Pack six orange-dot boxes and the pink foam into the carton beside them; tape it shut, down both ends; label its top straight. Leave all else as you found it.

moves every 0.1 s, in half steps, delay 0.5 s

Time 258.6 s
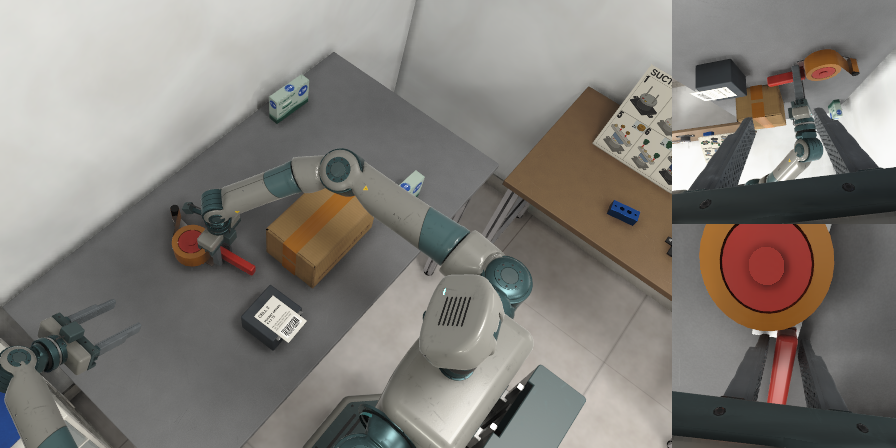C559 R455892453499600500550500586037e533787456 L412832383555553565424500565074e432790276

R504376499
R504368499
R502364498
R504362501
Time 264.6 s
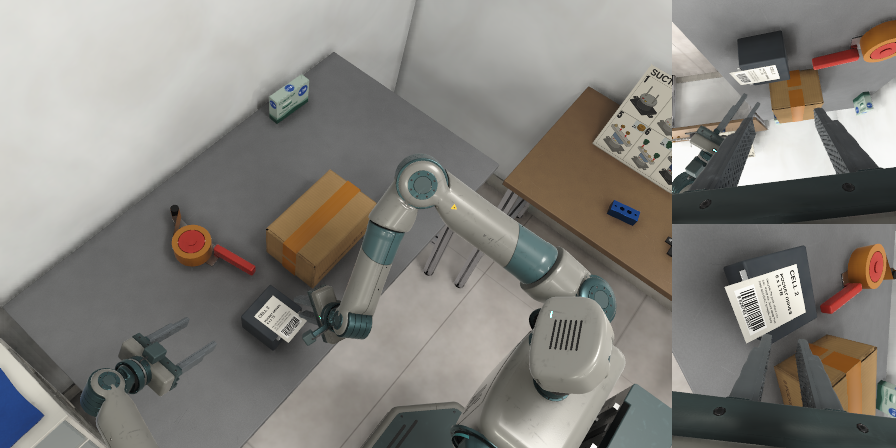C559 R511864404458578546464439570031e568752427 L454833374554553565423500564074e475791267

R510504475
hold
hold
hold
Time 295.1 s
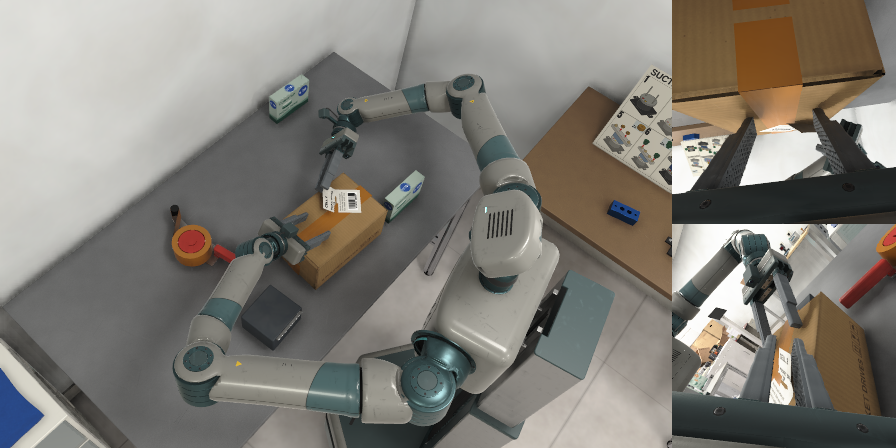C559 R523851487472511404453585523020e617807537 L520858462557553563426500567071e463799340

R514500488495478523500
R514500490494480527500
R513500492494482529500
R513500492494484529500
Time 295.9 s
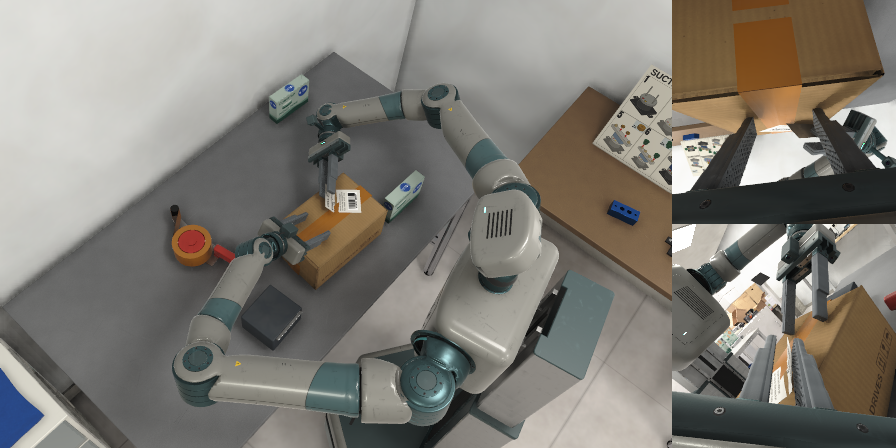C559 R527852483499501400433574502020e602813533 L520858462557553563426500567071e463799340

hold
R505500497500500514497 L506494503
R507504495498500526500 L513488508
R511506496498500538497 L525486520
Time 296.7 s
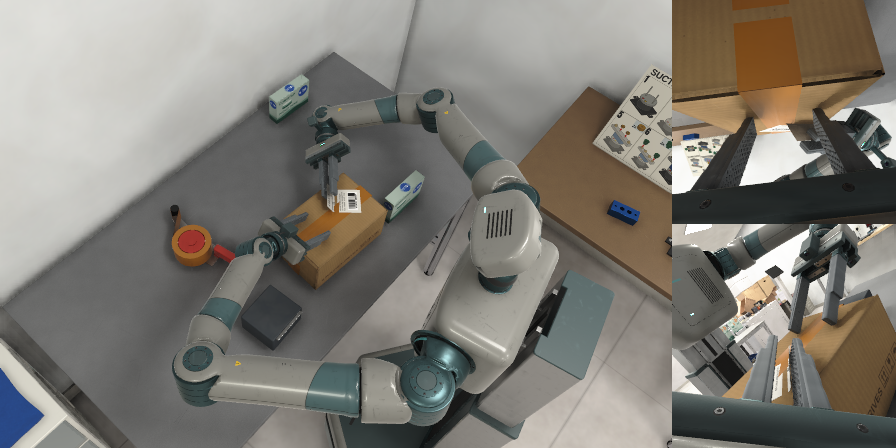C559 R528852483504500400424565497017e601815532 L520858462557553563426500567071e463799340

L521510519e507504533
L509512507e504510515
R495506495502500502500 Le503510508
R497504495500500512500
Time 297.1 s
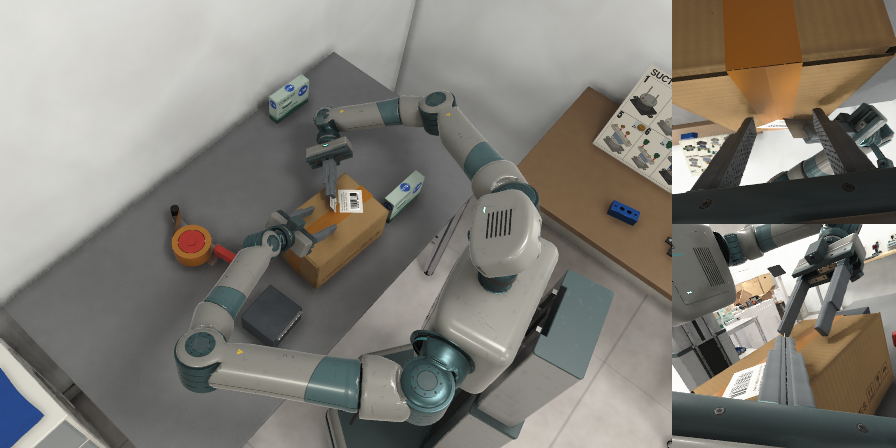C559 R529853483504499400411545496000e603818532 L526856468557553563426500567071e463795348

R499504496501500522500
R499502496501500522500
R496500497
R494498497
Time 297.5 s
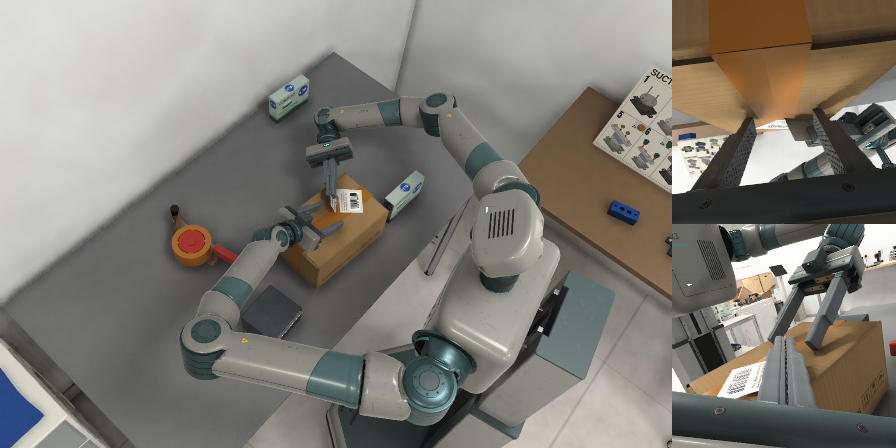C559 R530853482504499400409542496000e602818532 L529858471557553563426500567071e464795352

hold
R493494495
R495492495
R495490495
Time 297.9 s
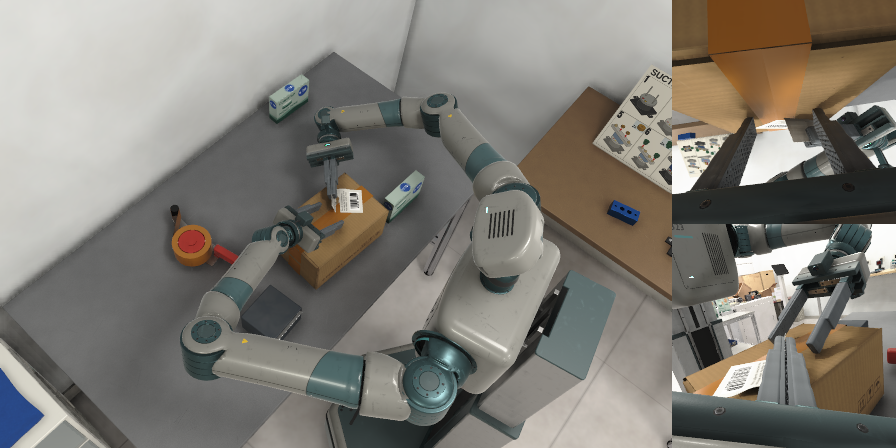C559 R530853483504499400406533496000e603819532 L529858471557553563426500567071e464796352

hold
R500492498 L503502496
hold
R500496498
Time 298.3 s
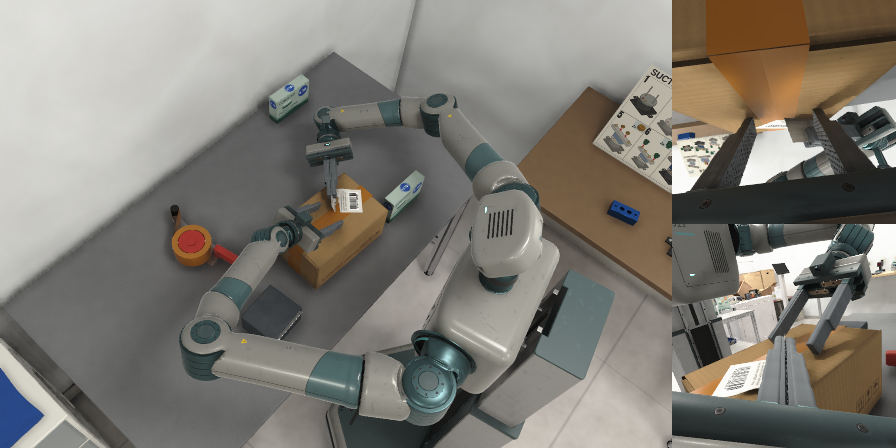C559 R529852482504500400405532496000e603819532 L529858471557553563426500567071e464796352

hold
hold
hold
hold
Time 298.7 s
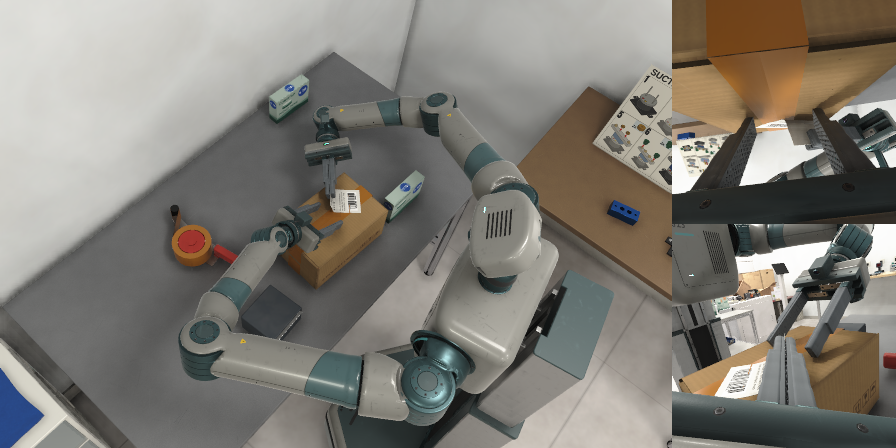C559 R529852482504500400405532496000e603819532 L529858471557553563426500567071e464795352

R502500498
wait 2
R506500499
R512500500e498496502
R516500498
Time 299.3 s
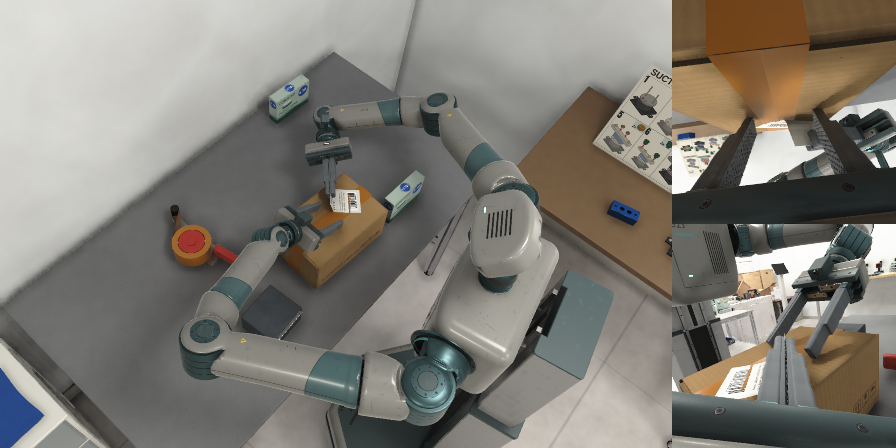C559 R529851482504500400405532496000e603819532 L529858471557553563426500567071e464795352

R518500499
R514496498
R510492497
R508488497
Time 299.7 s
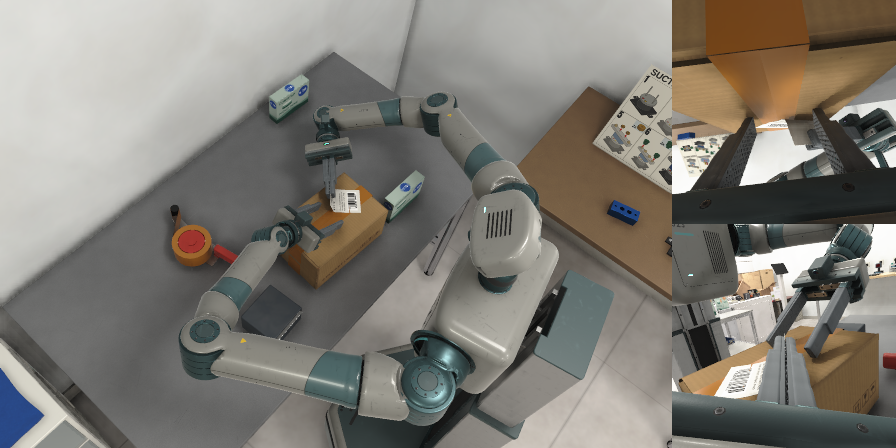C559 R529852482504500400405531496000e604818532 L529858471557553563426500567071e464795352

R508486497
R510486497
R512488498
R512488498
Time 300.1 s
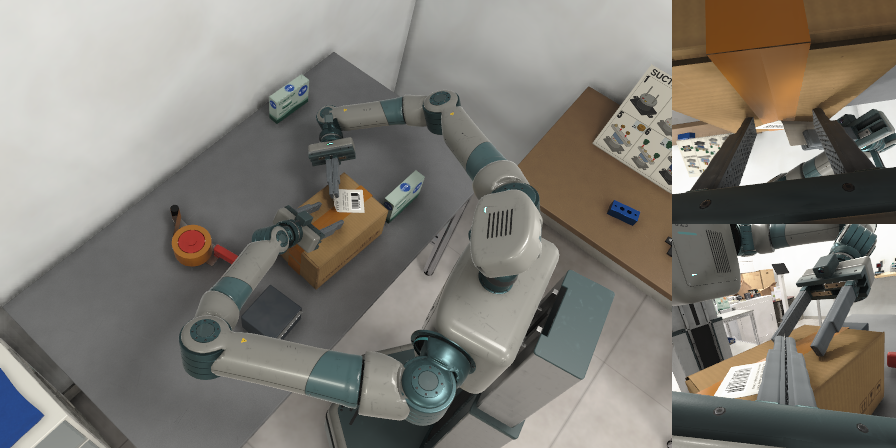C559 R532852483504500400405532496000e605818533 L529858471557553563426500567071e464795352

R512488498
R514488498
R518488499
R514486498
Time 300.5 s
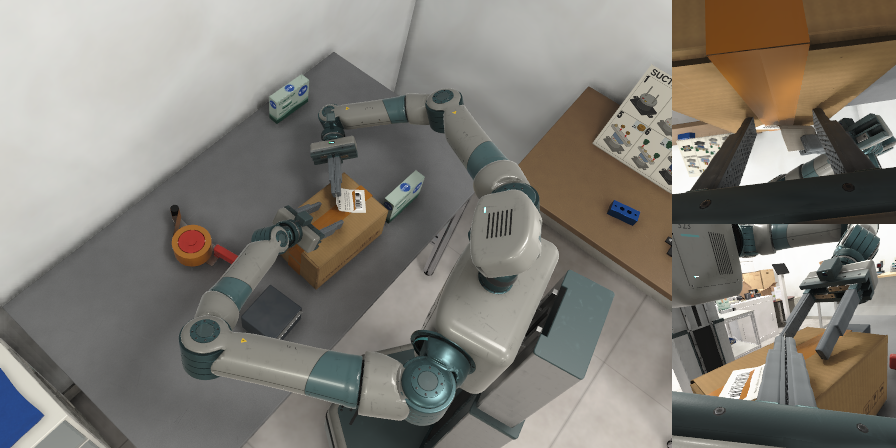C559 R533850483504500400405532496000e607817533 L529858471557553563426500567071e464795352

R508486497
R503486496
R498486498
R498486498
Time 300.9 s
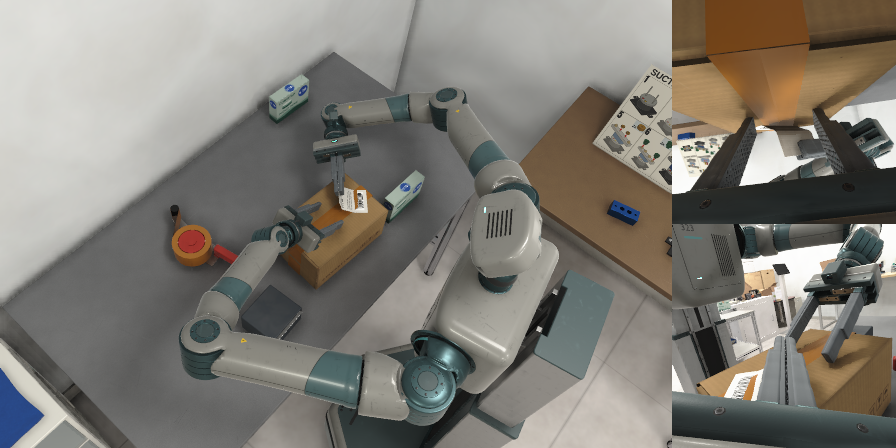C559 R535848483504500400405532496000e610815534 L529858471557553563426500567071e464795352

R498486498
R498486498
R498486498
R499486496
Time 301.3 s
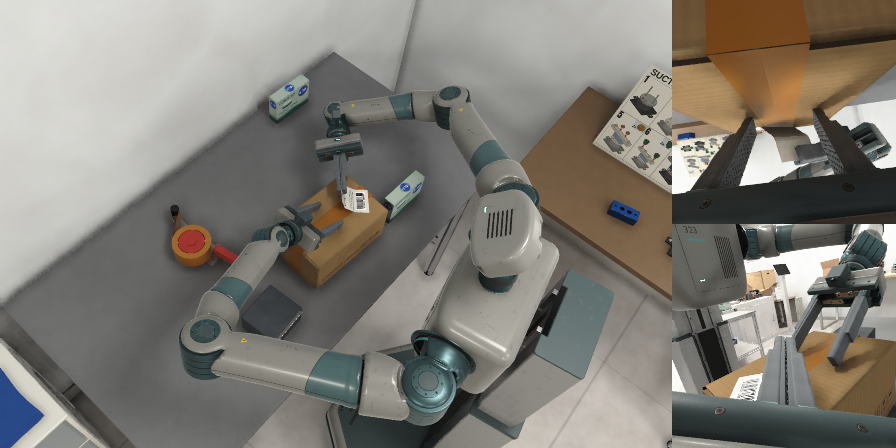C559 R536846483504500400405532496000e611814535 L529858471557553563426500567071e464795352

R499486496
R499486496
R498488498
hold
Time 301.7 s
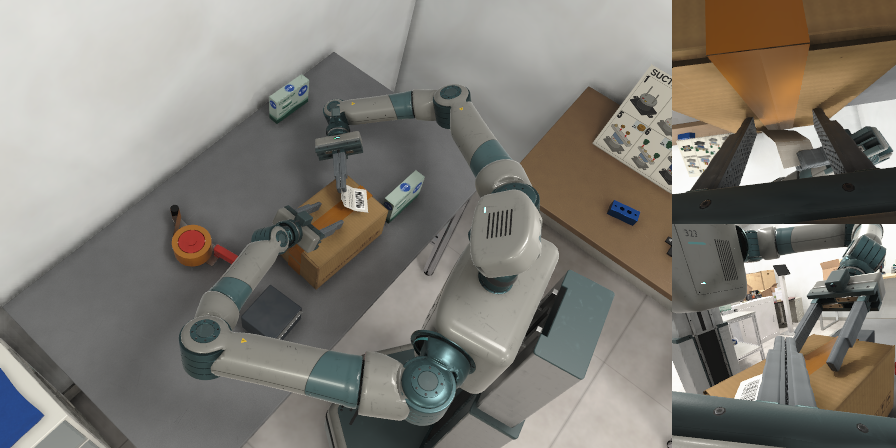C559 R536844483504500400405532496000e611814535 L529858471557553563426500567071e464795352

R500494498
hold
hold
hold
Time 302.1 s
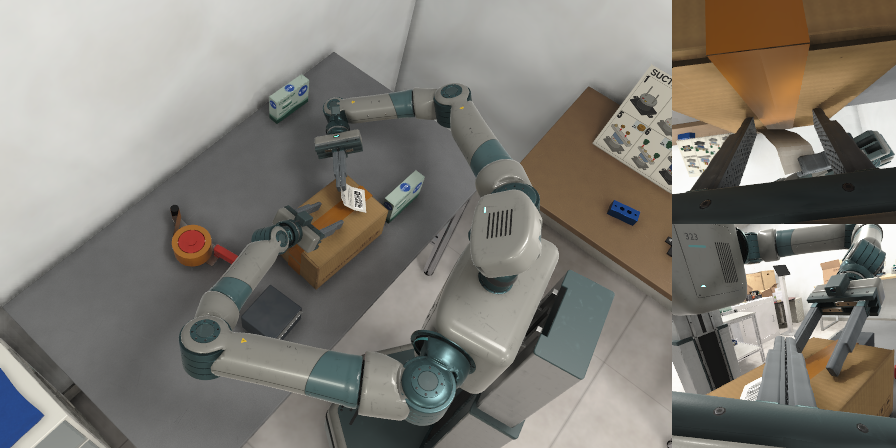C559 R535843483504500400405532496000e612813535 L529858471557553563426500567071e464795352

R499480496500500486500 L496490489
R494462497500500474500 L488480482
R492446497502500462500e493464507 L476474468
R493442495500502460500e497460508 L470474455
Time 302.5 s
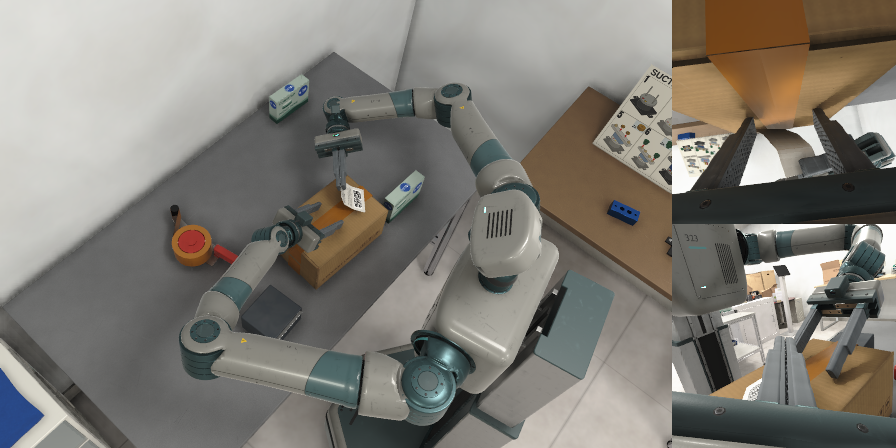C559 R535842483504500400405532496000e612813535 L529858471557553563426500567071e464795352

R493458493498514461500 L466478444
R493480493493526467500 L464482444
R493498495490536470500 L474488458
R495506495488540472500
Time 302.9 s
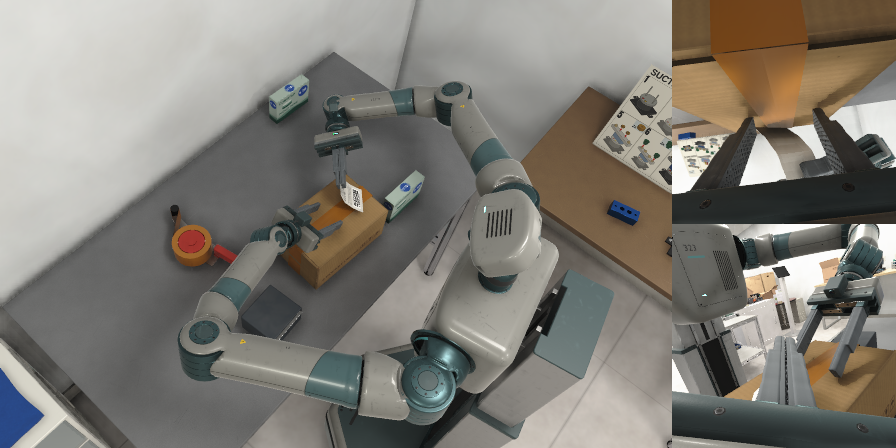C559 R535838483504499400409542496000e612810536 L527856469557553563426500567071e463794349

R493508495488542472500
R493510495488542472500
R493510495488542470500
R493510495488542470500
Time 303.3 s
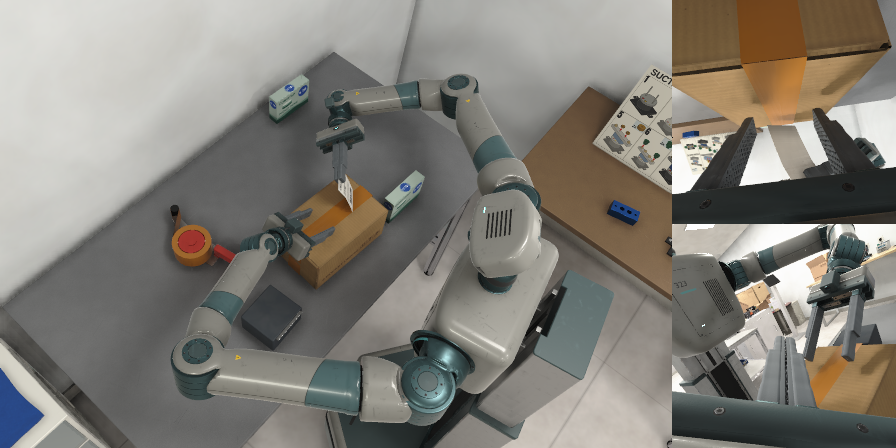C559 R533833482493497400419559504000e618806538 L522853461557553563426500567071e462794339

R495510495488542472500
R494510497490540472500
R494512497490540472500
R494512499490540472500
